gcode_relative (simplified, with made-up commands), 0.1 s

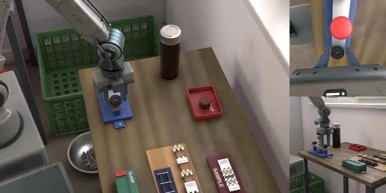R 416 -64 80, 0 0 -100, 100 -6 0, 45. Base. Camera 102 -978 1180, 27 60 -75, 90 -43 -2

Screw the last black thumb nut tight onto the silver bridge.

G91 G1 X-0.4 Y-0.1 Z0.2 A-0.1 B0.0 C12.9 S44.7
